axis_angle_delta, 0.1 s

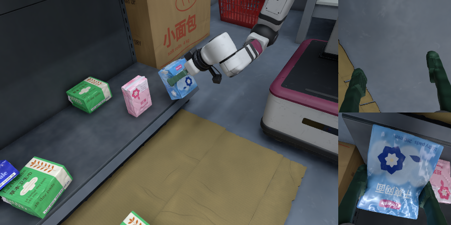R 284 -472 238, -1 -73 -68, 100 -2 1, 81. L 433 198 224, -2 4 -100, 2 100 4, 100. Camera 821 -47 683, -54 -51 -67, -62 78 -9

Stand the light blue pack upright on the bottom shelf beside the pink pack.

right position: -1.1 -3.1 0.5; rotation: -1.00 -0.03 0.00 9.7; gripper: 8.0
left position: 0.0 0.0 0.0
